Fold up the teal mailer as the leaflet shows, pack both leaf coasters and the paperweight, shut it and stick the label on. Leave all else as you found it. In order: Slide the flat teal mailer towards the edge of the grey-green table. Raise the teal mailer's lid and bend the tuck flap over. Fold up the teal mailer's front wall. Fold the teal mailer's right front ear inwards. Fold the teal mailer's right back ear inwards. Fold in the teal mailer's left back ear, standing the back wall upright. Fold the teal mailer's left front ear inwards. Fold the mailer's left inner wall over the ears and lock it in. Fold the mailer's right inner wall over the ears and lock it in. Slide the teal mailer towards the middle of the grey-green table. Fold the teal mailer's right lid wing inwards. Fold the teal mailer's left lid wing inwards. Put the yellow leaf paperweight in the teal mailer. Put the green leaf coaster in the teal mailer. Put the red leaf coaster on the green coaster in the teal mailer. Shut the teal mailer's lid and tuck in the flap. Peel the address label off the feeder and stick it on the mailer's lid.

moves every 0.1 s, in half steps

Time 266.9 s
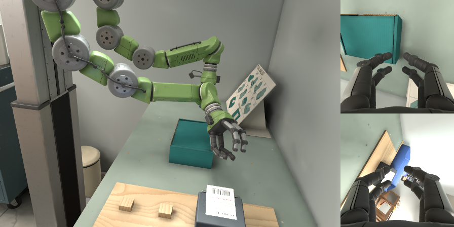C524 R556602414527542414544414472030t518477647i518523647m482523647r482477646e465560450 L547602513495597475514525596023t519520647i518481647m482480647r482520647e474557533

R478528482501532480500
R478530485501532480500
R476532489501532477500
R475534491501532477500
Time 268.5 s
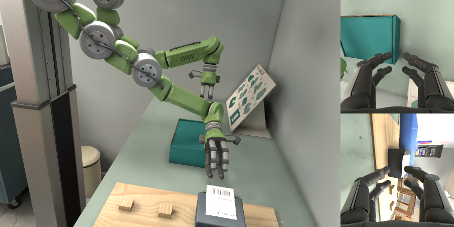C524 R545616410497539408500408461030t518477647i518523647m482523647r482477646e482551453 L547602513496597476515524596023t519520647i518481647m482480647r482520647e474558533

hold
hold
R493502463
R490508427
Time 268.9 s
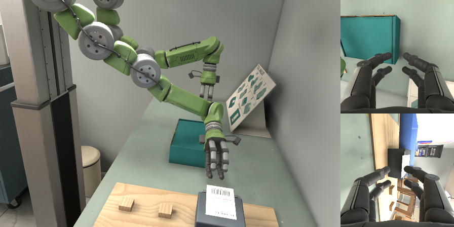C524 R545616407497539408499408461030t518477647i518523647m482523647r482477646e481552451 L547602513496597476515524596023t519520647i518481647m482480647r482520647e474558533

R489508418
R492500433
R497498462
R496498487 L497498500
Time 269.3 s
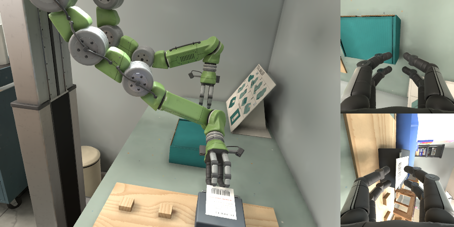C524 R544617394497539408500408461030t518477647i518523647m482523647r482477646e478556445 L547602513496597477515524596023t519520647i518481647m482480647r482520647e474558533

hold
hold
hold
hold
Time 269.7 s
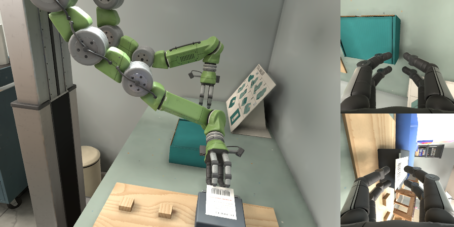C524 R544617394497539408499408461030t518477647i518523647m482523647r482477646e477556444 L547602513496597476515524596023t519520647i518481647m482480647r482520647e474558533

R497500500
hold
hold
hold
Rt500505500i500494500m500495500r500505500
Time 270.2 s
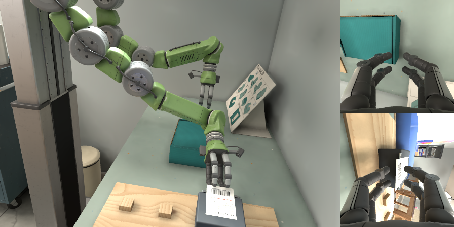C524 R544617394497539408500408461030t518477647i518523647m482523647r482477646e478556445 L547602513496597476515524596023t519520647i518481647m482480647r482520647e474558533

hold
Rt500505500i500494500m500494500r500505500
Rt500505500i500494500m500494500r500505500
Rt500505500i500494500m500494500r500505500
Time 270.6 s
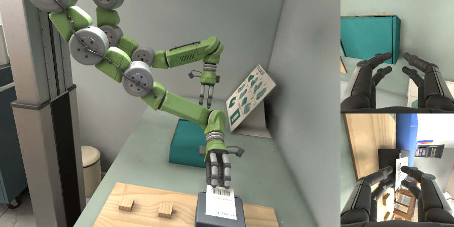C524 R544617394497539408500408461017t518483647i518516647m482517647r482483646e478556445 L547602513496597477515524596023t519520647i518481647m482480647r482520647e474558533

Rt500505500i500494500m500494500r500505500
Rt500505500i500494500m500494500r500505500
Rt500505500i500494500m500494500r500505500
Rt500505500i500494500m500494500r500505500 L497498500
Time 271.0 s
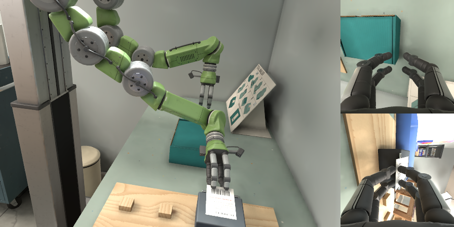C524 R544617394497539408500408461001t518491647i518508647m482509647r482489647e478556445 L547602513496597476515524596023t519520647i518481647m482480647r482520647e474558533

Rt500505500i500495499m500494499r500505500
Rt500503500i500498499r500505500
Rt500502499i500495498m500496498r500503499
Rt500506497i500488495m500490496r500508496
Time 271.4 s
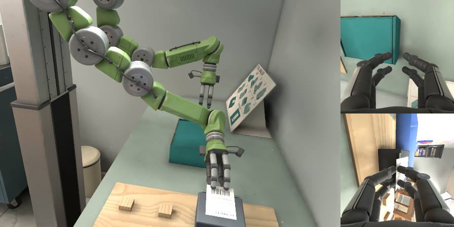C524 R544617394497539408500408461000t518492647i518507647m482507647r482492647e478556445 L547602513496597476515524596023t519520647i518481647m482480647r482520647e474558533

Rt500510494i500483491m500484492r500514492
Rt500512494i500482491m500483491r500516492
R497490500
R497476503m500484492r500515493
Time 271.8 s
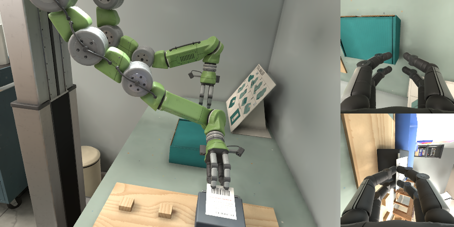C524 R544617394497538408499408462000t518494646i518506647m482505646r482493646e477556444 L547602513496597477515524596023t519520647i518481647m482480647r482520647e474558533

R497456506
R497436508t500510495
R497420511r500514493
R498408513
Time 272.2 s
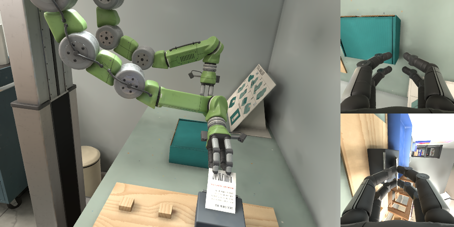C524 R544602396498539408499408461000t518494646i518505647m482505646r482494646e471558444 L547602513496597476515524596023t519520647i518481647m482480647r482520647e474558533

R498422510
R497460506
hold
R499500499
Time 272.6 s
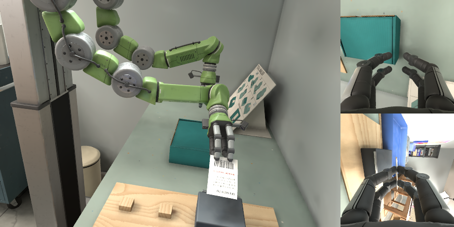C524 R544595397497539408500408461000t518494646i518505647m482505646r482494646e469558445 L547602513496597476515524596023t519520647i518481647m482480647r482520647e474558533

hold
hold
B500499500
B494493500
